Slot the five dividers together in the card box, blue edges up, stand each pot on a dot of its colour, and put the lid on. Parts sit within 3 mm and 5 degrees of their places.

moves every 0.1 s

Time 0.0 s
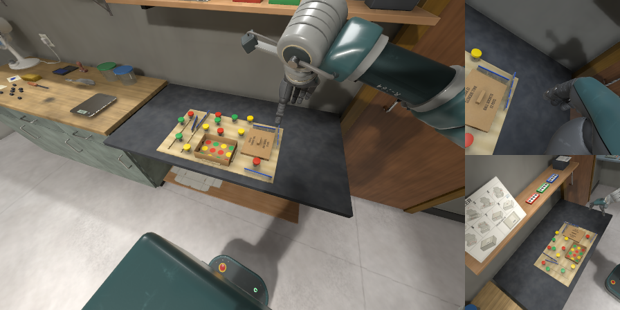C552 R535565343500600500548500588096t515488623i521606624m504606625r487607622l472604602e590535276 E529552

R498500499
B501502504
B504507514
B508514528
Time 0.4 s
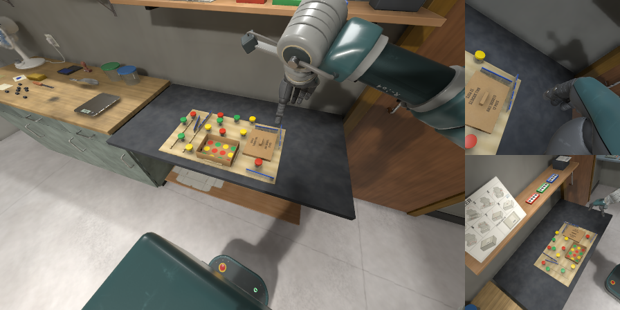C552 R534565343500600500548500588096t515488623i521606624m504606625r487607622l472604602e589535277 E529552

B513522542
B516529555
B519535564
R498499500 B520538572
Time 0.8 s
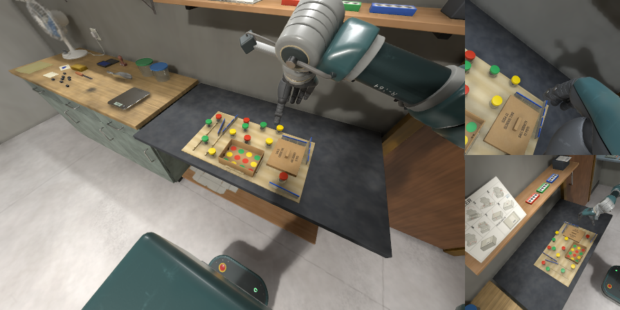C552 R534566344500600499548501588096t515488623i521606624m504606625r487607622l472604602e591535272 E529552

B521540576
B521541578
B520541576
B519539573
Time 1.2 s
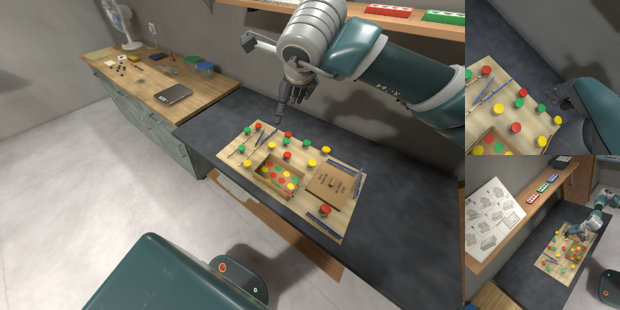C552 R534565343500600499548500588096t515488623i521606624m504606625r487607622l472604602e589535276 E529552

B518535567
B516530558
B513523546
B510517533
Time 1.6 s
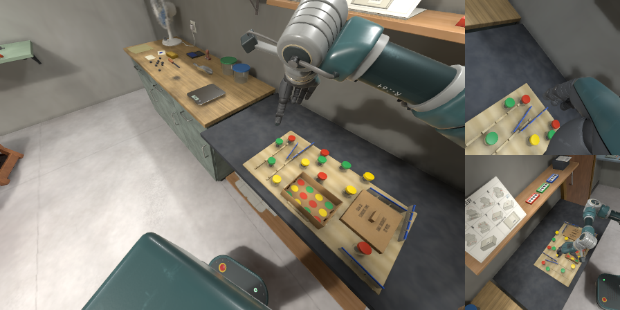C552 R535565343500600499548500588096t515488623i521606624m504606625r487607622l472604602e592535273 E529552

B506510519
hold
hold
hold
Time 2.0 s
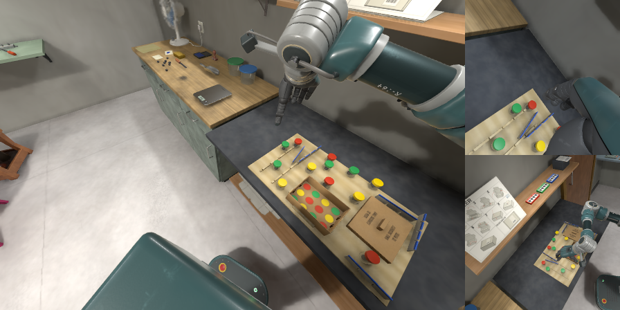C552 R535565343500600500548500588096t515488623i521606624m504606625r487607622l472604602e590535276 E529552

hold
hold
hold
hold
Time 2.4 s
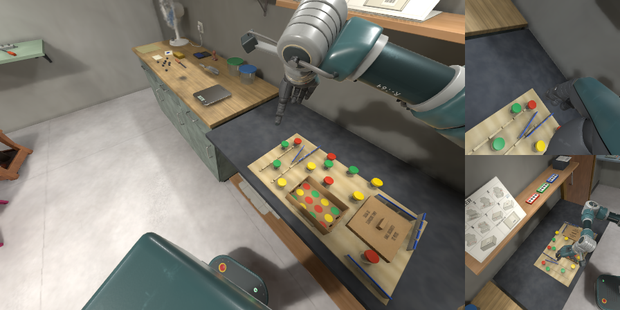C552 R535565343500600499548500588096t515488623i521606624m504606625r487607622l472604602e590535276 E529552

hold
hold
hold
E487500
E461500
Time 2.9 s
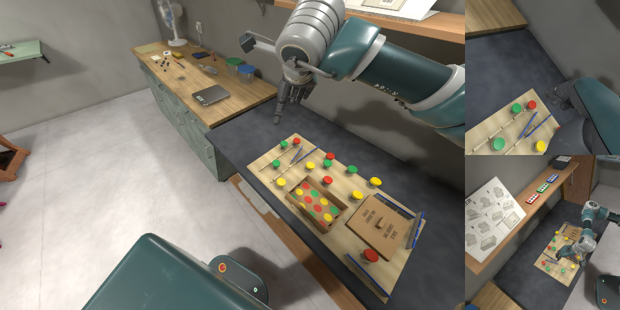C552 R532565344500600500546500589096t515488623i521606624m504606625r487607622l472604602e589535278 E527552

E426500
E394500
E373500
E367500
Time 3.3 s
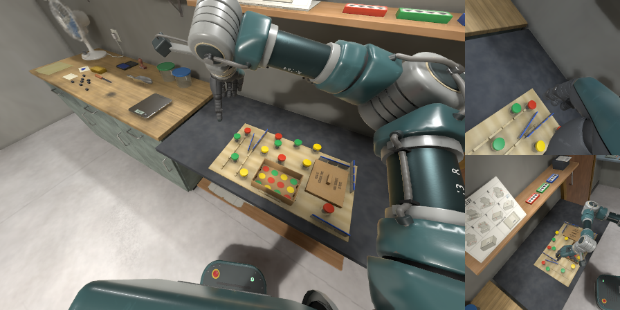C552 R491565349500600500513500599096t515488623i521606624m504606625r487607622l472604602e567535307 E507552

E378500
E404500
E440500
hold
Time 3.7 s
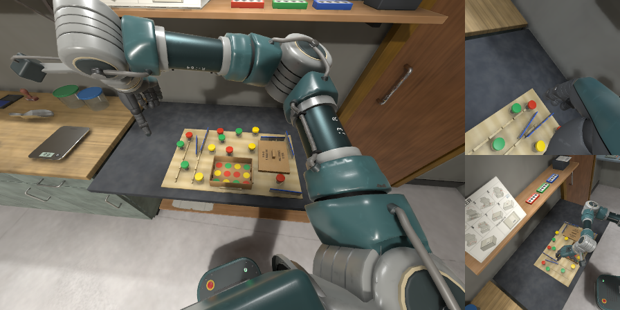C552 R439565334500600500467500594096t515488623i521606624m504606625r487607622l472604602e527535330 E480552

hold
hold
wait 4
Rr500499500
Ri501500500m501500500r500480501l501492504
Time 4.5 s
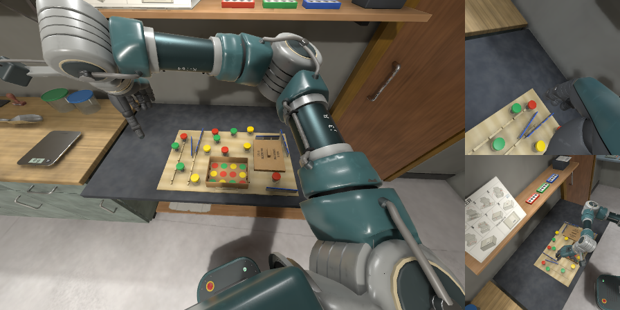C552 R437565332500600500465500594096t515488623i521606624m504606625r487606622l472604602e524535331 E479552

Ri502500500m502500500r501448487l503463506
Ri502500500r502437457l507439486
Rr502458447l506446460
Rr502486460l505473455
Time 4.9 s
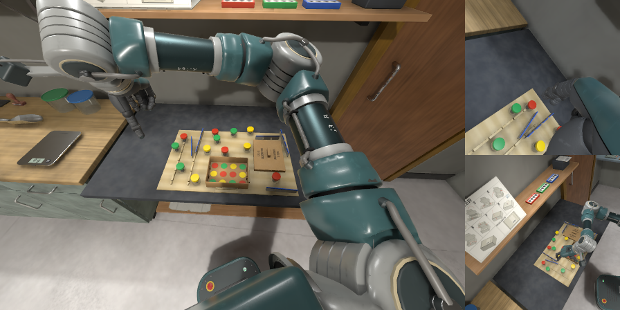C552 R437565332500600500465500594096t515488623i523606624m506606625r489540576l479539579e524535331 E479552

Rr501499487l501496473
Rr500500498l500500491
R500502500500499500500t500502501i501494501m500497500r500500497l500501495
R502510506500495500500t500508501i501489501m500492500
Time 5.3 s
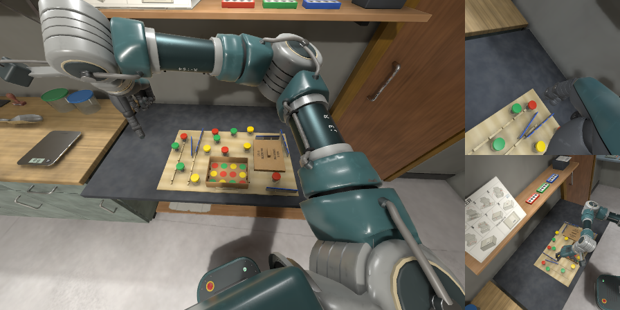C552 R437566333500600500463500593096t515489623i524602625m506605625r490540568l479539561e525535331 E479552

R505521514500490500500t500511501i500486501m500488500
R508530521500486500500t500513501i500488500m500488500
R510536525500483500500t500512500i500489500m500488500
R511539527501482500500t500512500i500489500m500488500
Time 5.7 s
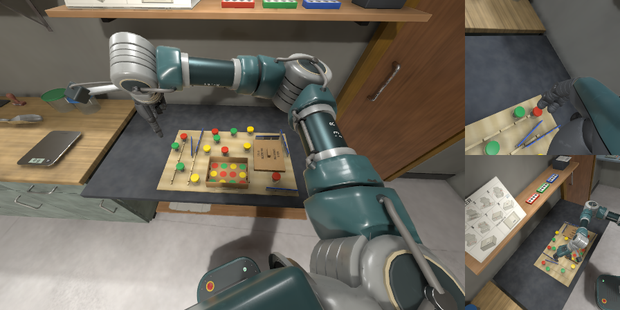C552 R441579343501600499445501583068t515504625i524586626m506589625r490540566l479539560e534544333 E479552

R511539527501482500500t500512500i500488500m500488500
R510539527500482500500t500512500i500488500m501488500
R510539527500482500500t500511500i500488500m501488500
R510539527500482501500t500510500i500489500m500488500
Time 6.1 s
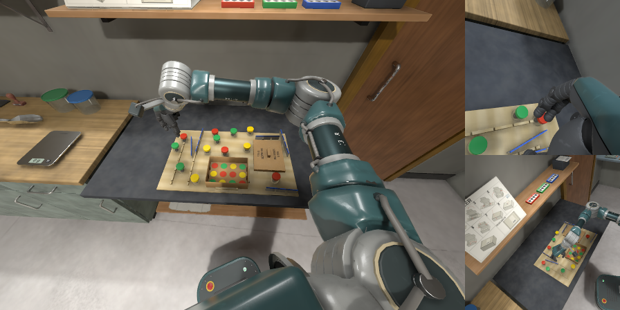C552 R444593353501600500427501568042t515517625i524572626m507576625r490540566l479539560e545554333 E479552

R510539528501482501500t500509500i500494500m500489500
R511539528501482500500t500509500i500496500m500495500
R510537526501482500500t500504500m500496500
R508528520501486500500m500499500
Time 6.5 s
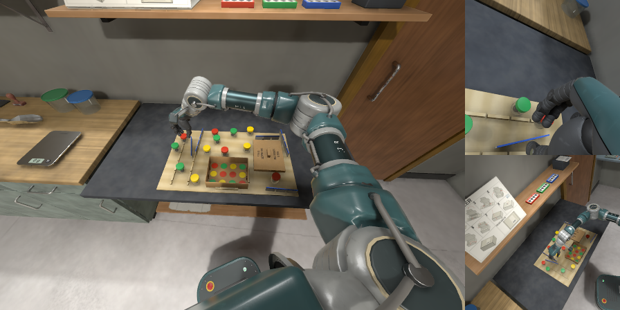C552 R449610365501600500412501547024t515527625i524565626m507566625r490540566l479539560e550563331 E479552

R502517510500491500500t500505499i499496499m500496499r500500499l500500499e499491501
R501507503t500502500i500499500m500499500r499500500l500499500e498469503
R501501501501499500500r500500501e499473502
Ri500502500r500500501e501491500
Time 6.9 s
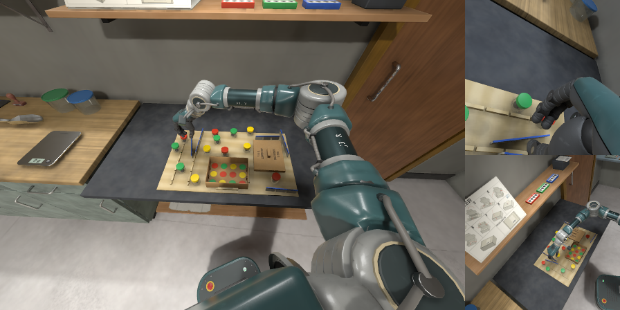C552 R450615369500600500408500540020t515529624i524564626m506564625r490540566l478539560e549556332 E479552

Ri500501500m500501500
hold
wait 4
R499499498
R499499497
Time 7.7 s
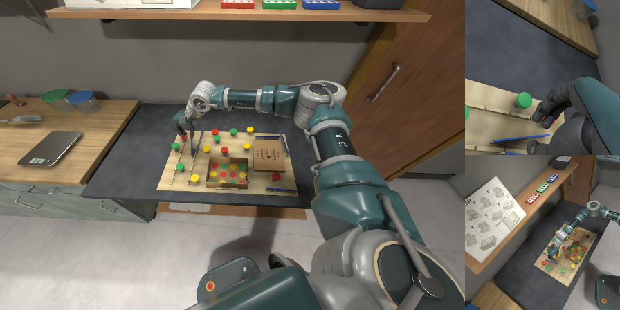C552 R450615369500600500408500540021t515529625i524565625m507565625r490540566l478539560e549557332 E479552

hold
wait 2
R499499498
R498500497498501501500
R495500493496502503500
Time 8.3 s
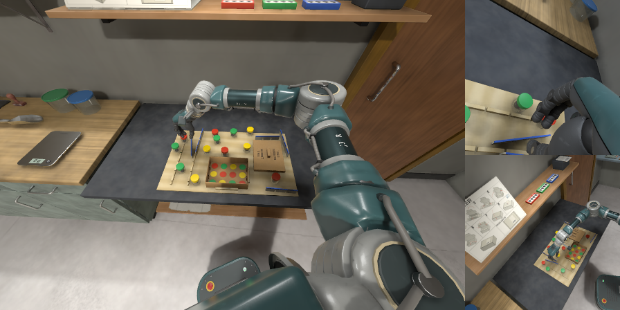C552 R450615368500600500409500540021t515529625i524565625m507565625r490540566l478539560e549557332 E479552

R492501490493503505500e499503500
R489501486490505508500e500503500
R487502483486507510500e500505500
R484501481482509511500e501509499
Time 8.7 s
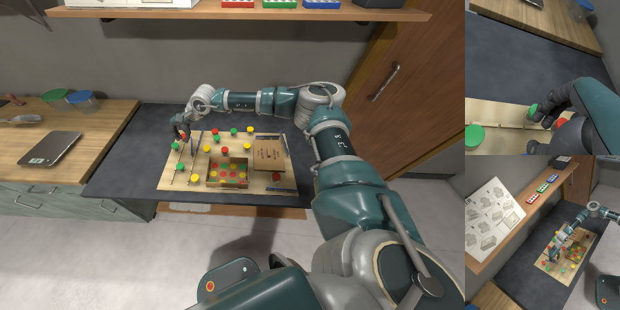C552 R445615363489598486412497547021t515529625i524565625m506565625r490540566l478539560e550557332 E479552

R482498480479511513500e498511500
R479497478476513515500e500513499
R479495479473515516500e500513499
R478492481470517516500e501514498
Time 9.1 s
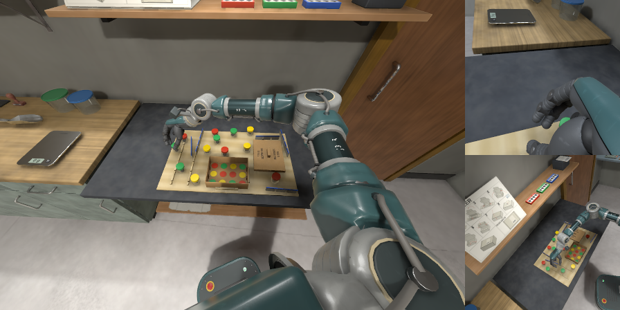C552 R436614353465584458422498563021t515529625i524565625m506565625r490540566l478539560e550562332 E479552

R479490484466520517500e501516498
R479487488462522518500e502519497
R482487495459524517500e501519497
R485488503457525517500e502519496
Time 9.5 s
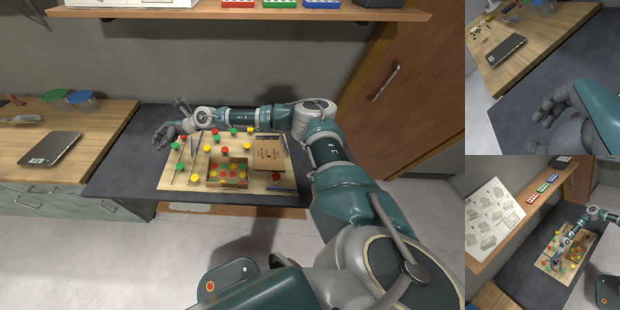C552 R427607349432542440443521579021t515529625i524565625m506565625r490540566l478539560e550568331 E479552

R489490511454527517500e501519496
R494494519452529517500
R499500526450531516500
R505507531449532515500
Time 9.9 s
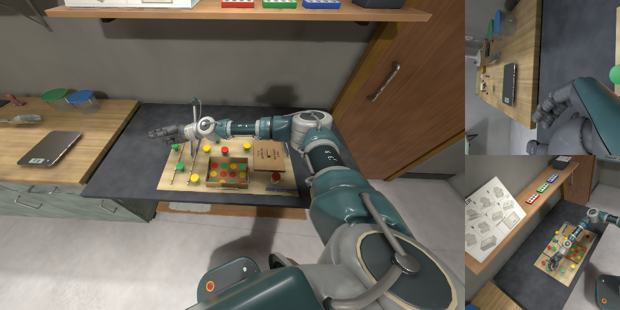C552 R423603357407487465465563569021t515529625i524565625m506565625r490540566l478539560e551576329 E479552

R511512536449533514500
R517516538451533513500e501510497
R522518539453534513500
R526519538454534512500
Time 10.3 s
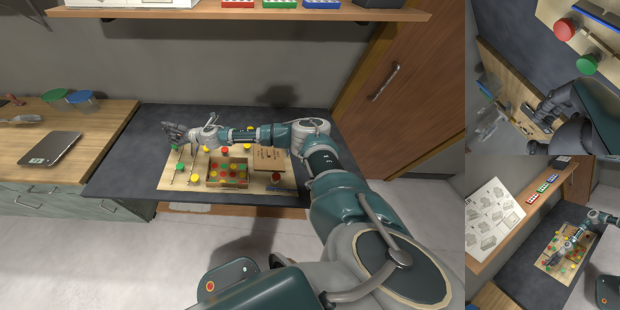C552 R428607374409465521472591532021t515529625i524565625m506565625r490540566l478539560e552580327 E479552

R528514536457534512500
R530510532460533511500
R530504527463532510500
R529500521465531509500
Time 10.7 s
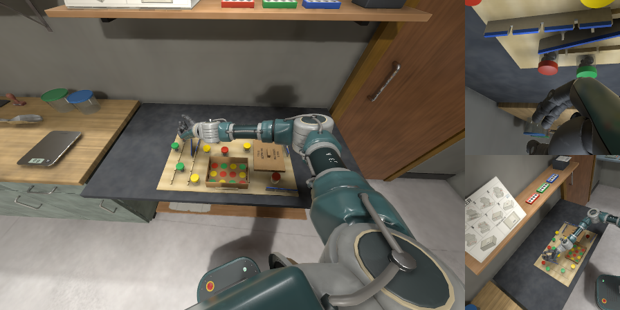C552 R441613391438482577461591489021t515529625i524565625m506565625r490540566l478539560e553576328 E479552

R527497515467530509500e497478506
R526497509468529509500e499477505
R523497504468527509500e499479504
R519499498468526509500e495484504
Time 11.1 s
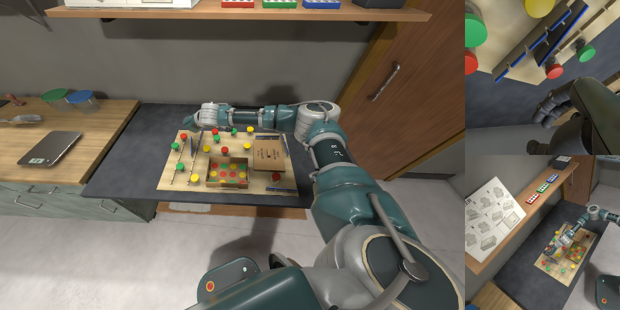C552 R456614398480525595438571468021t515529625i524565625m506565625r490540566l478539560e552567330 E479552

R515501494468526510500e495487503
R510504490468526511500e495490502
R506505488469525511500e493494502
R502504487470524511500e491499502
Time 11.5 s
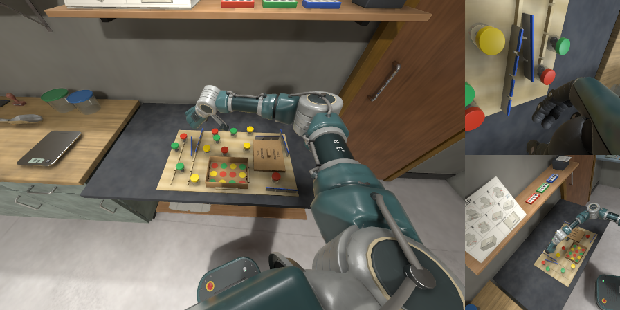C552 R462617394505564576416544468021t515529625i524565625m506565625r490540566l478539560e550562331 E479552

R498505486471523511500e492500501
R495504486472522511500e491503501
R493502487474520511500e493504500
R492501488476518510500e492506500
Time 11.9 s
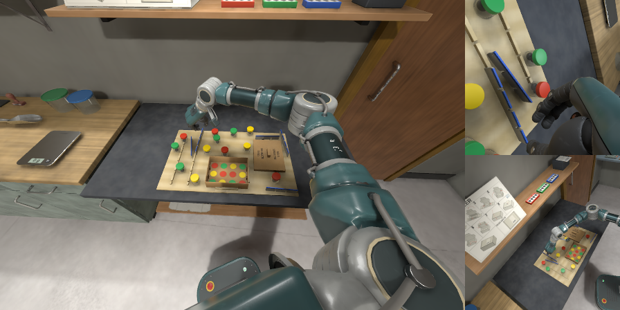C552 R461620388511590541403519484021t515529625i524565625m506565625r490540566l478539560e547563332 E479552

R491500489479517509500e491505501
R491499490481515508500e493506500
R493498493484512507500e493504501
R494498494487510506500
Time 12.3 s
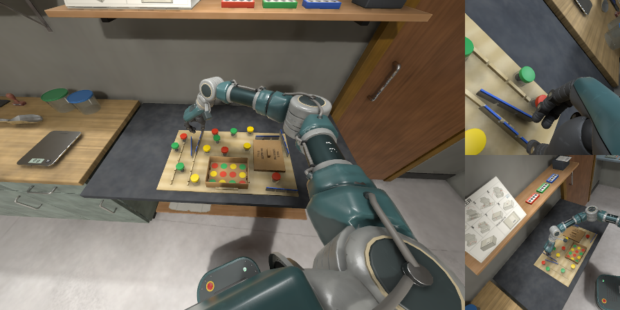C552 R457620383505599512400505502021t515529625i524565625m506565625r490540566l478539560e545565332 E479552

R495498495490508504500
R495498496492505503500
R497498497496503502500
hold
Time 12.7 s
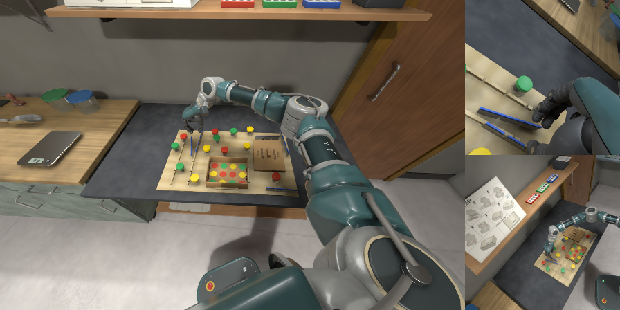C552 R455619382500600500400500510021t515529625i524565625m506565625r490540566l478539560e544566332 E479552

R500499499500500500500
hold
hold
R499508499
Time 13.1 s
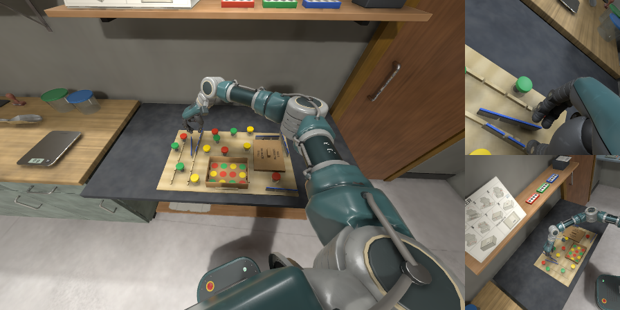C552 R455619382500600500400500510021t515529625i524565625m506565625r490540566l478539560e543566332 E479552

R499517500
R499526500501501501500
R498529500
R498526500e493512498
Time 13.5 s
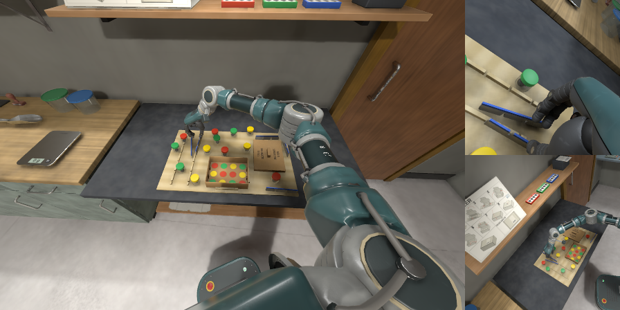C552 R455629382499600500401499511021t515529625i524565625m506565625r490540566l478539560e542571331 E479552

R498519500
R499510500501500501500
hold
R500499499
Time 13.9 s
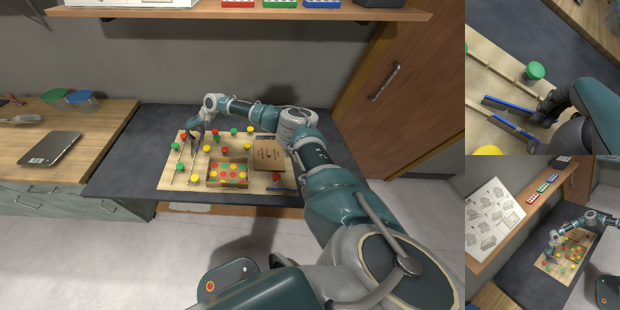C552 R454634383498600501401498511021t515529625i524565625m506565625r490540566l478539560e541573331 E479552

hold
R500500498t500504500i500497500m500497500
R500505498t500506500i500495500m500495500
R501511499500500499500i500495500m500495500
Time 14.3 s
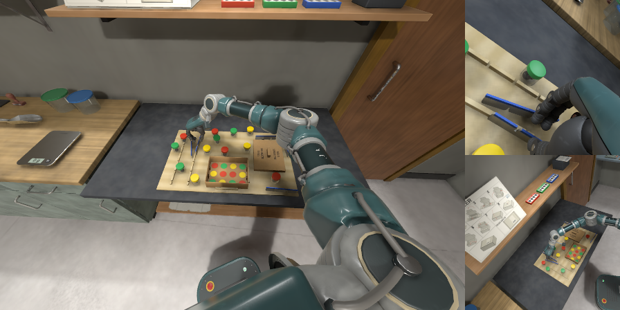C552 R454636383498600501401498511014t515533625i524561626m506562625r490540566l478539560e541574331 E479552

R500513499t500505500i500494500m500495500
R500512498t500505500i500494500m500495500
R499507498t500505500i500494500m500495500
Rt500505500i500494500m500495500
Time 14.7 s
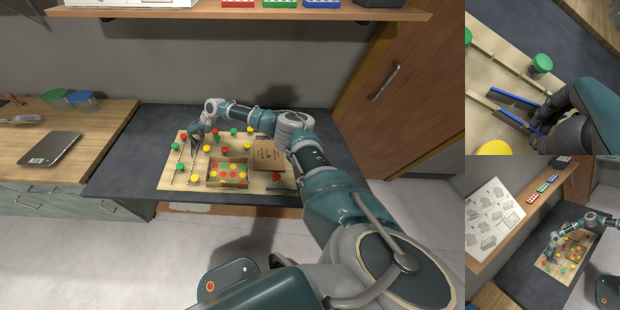C552 R455640383499600501401499511002t515538625i524555626m507556625r490540566l478539560e540576330 E479552

Rt500505500i500495500m500495500
Rt500505498i499497499m500498499r500500499
Rt501513495i498494497m499496497r500500497l501501498
Rt502521491i497491495m499492495
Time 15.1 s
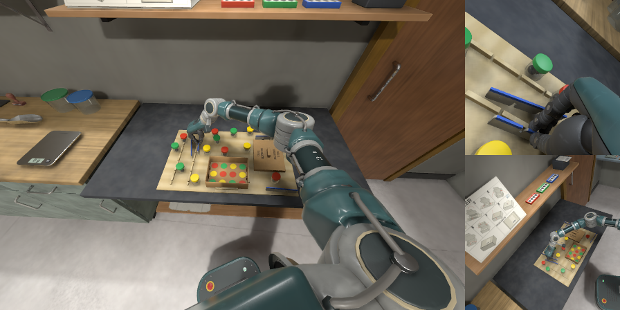C552 R455640383499600501401499511000t515539625i523551626m506554625r490540565l479539559e540576330 E479552

Rt503523490m499491495r500500497l501501497
R500497498t504524490i498490495m499489494r500500497
R502487496500501500500t503522491r500500497l501500498
R505474493500503500500m499489495r500500497l500500498
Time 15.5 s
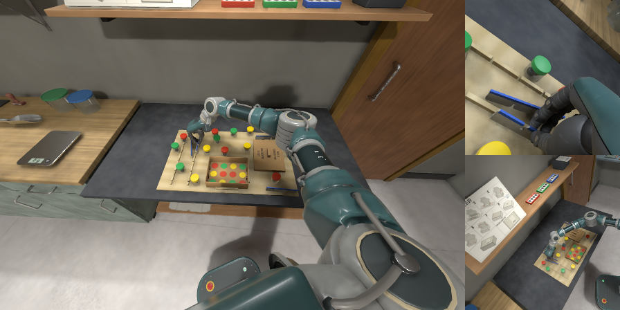C552 R455638383499600501401499511000t515541624i524553626m506554625r490540562l479540556e541575330 E479552

R511465487500506499500i497488495r500500497l500500498e526477502
R516463481500509498500e531474501
R515471481499512497500t503521491r500501497l500501498e527477499
R512483484498514497500e518483499
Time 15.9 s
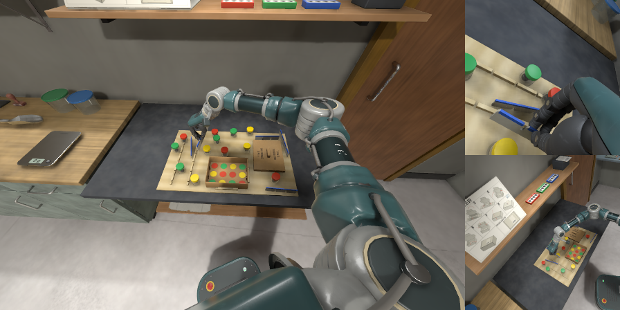C552 R461625376502600500403502525000t515541624i524553626m506554625r490540558l479540553e553566331 E479552

R509491487497516497500e513485499
R509494488498518496500i497488495r500501499l500501498
R509495488498519496500
R510496487498519496500
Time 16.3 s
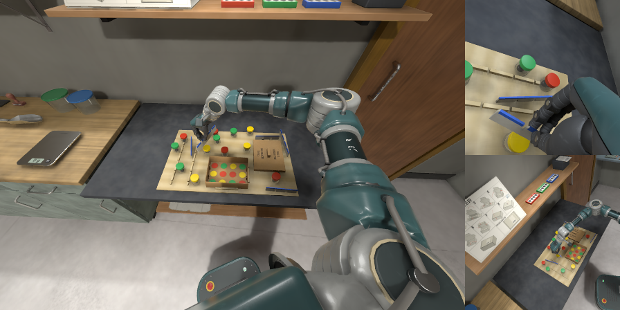C552 R465622371506600495413507549000t515541624i524552626m506554625r490541557l478541551e558560330 E479552

R510498487497519496500r499501499
R511499487497519496500
R511500486497519497500
R511500486497519497500
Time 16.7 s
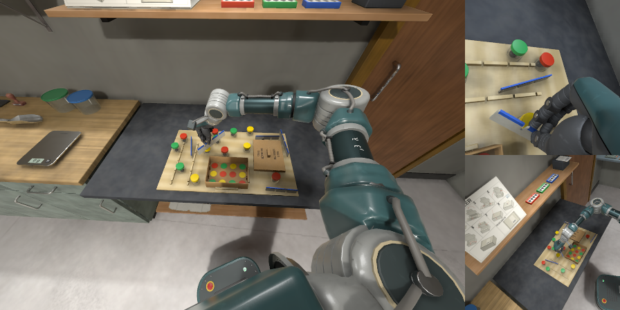C552 R470622366509599490427513567000t515541624i524552626m506554625r490542556l478542551e561557329 E479552

R511499486497519498500
R511499486496519498500e503496499
R511500487496519498500e503496499
R510500487496519498500e503498499
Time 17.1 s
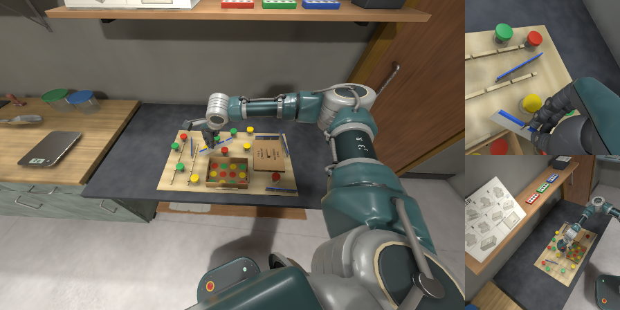C552 R474622361507598482449519584000t515541624i524552626m506554625r490542556l478542551e563556328 E479552

R510502487496518498500e503500499
R511503487496518498500e503500499
R515506482496516498500
R519508477497512498500
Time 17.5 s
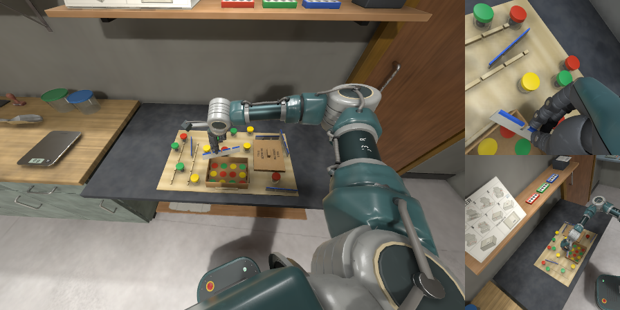C552 R481624354504596474474526593000t515541624i524552626m506554625r490542556l478542551e565556328 E479552

R520511476498509499500
R517512479498507500500
R509508487499504500500
hold
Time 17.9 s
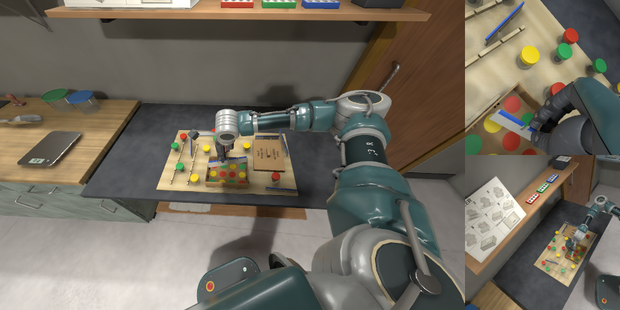C552 R486628347502596472482528594000t515541624i524552626m506554625r490542556l478542551e571558325 E479552

hold
hold
R498504499501502493500
R496508500503505487500
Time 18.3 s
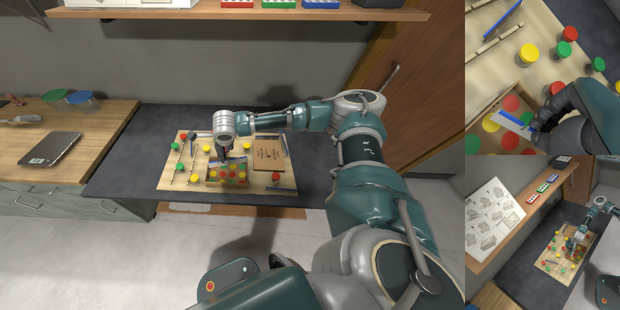C552 R486629347507596472485528595000t515541624i524552626m506554625r490542556l478542551e569558326 E479552

R495510501502509489500e475501510
R498508502501513496500e486501505
R502507503501517499500t504521491i497487494m500489494r500501499
R503505502501517500500
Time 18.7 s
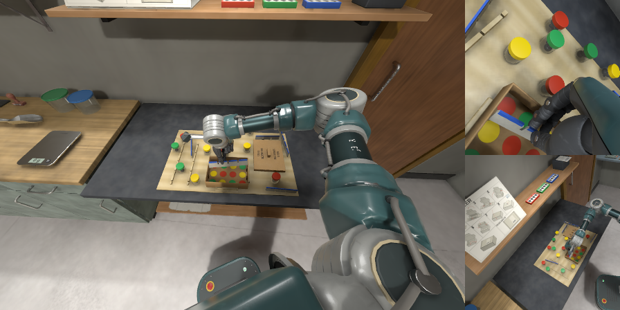C552 R486633348508596472507527596000t515541624i525552625m507554625r490543556l478542551e561559329 E479552

R501502501500511500500
R500501500500504500500
R499500499
hold
hold
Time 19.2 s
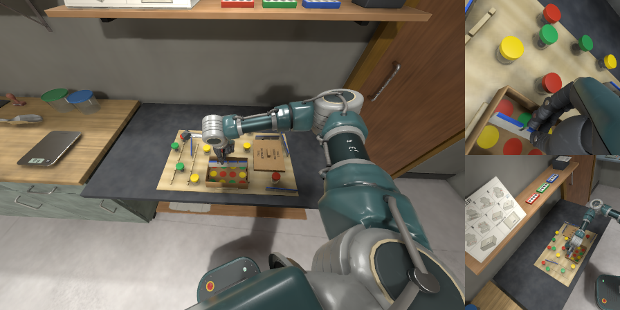C552 R486634349506596471513528595000t516540624i526551625m508554625r490543556l478542551e560560329 E479552

R499500499500502500500
R499501500499504499500
R499502500
R499502500
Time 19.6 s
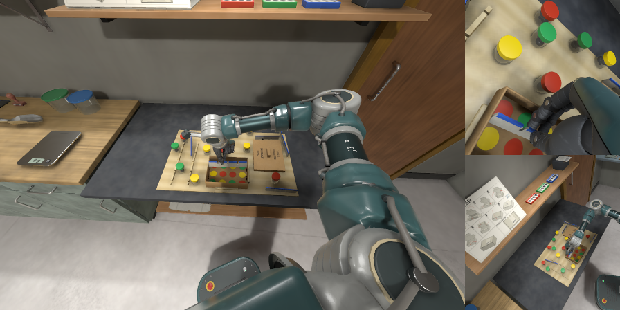C552 R486634349506595470517529594000t516540624i526551625m508554625r490543556l478542551e559560329 E479552

R500502499
R500502498502500500500t504522491i495488495
R500501496508500500500
R499500493514500499500
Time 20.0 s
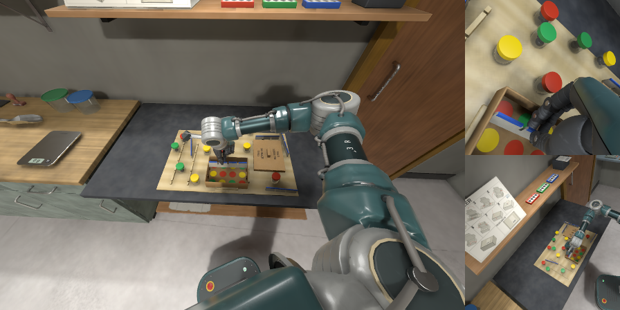C552 R486635349506597474516524596000t516540624i526551625m508554625r490543556l478542551e559561329 E479552

R499500493511500499500
R498499496505500500500
hold
hold
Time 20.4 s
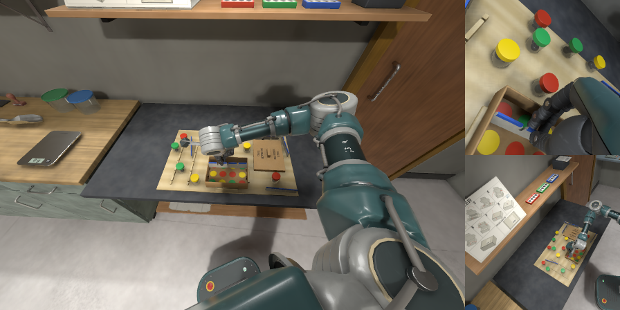C552 R486635348506599484517514598000t516540624i526551625m508554625r490543556l478542551e559562330 E479552

R500500499
hold
Rt505522491
R500500499
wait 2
